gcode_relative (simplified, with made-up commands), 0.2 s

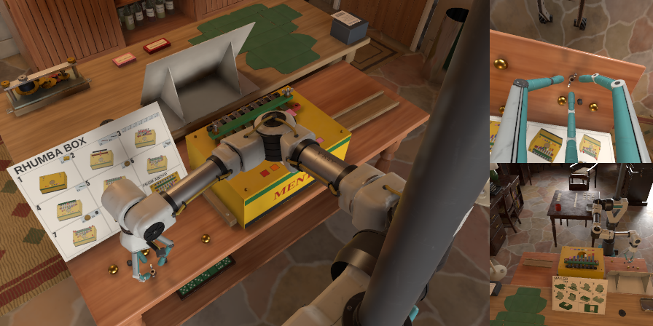R 501 119 803, 0 0 -100, 37 93 0, 36, tips 0 -24 199, 21 12 200, -21 12 199. Base. Camera -12 245 1759, 49 -44 -76, -66 -75 0

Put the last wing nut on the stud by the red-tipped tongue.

G91 G1 X-1.0 Y0.8 Z-9.5 A0.0 B0.0 C0.0 S36.1
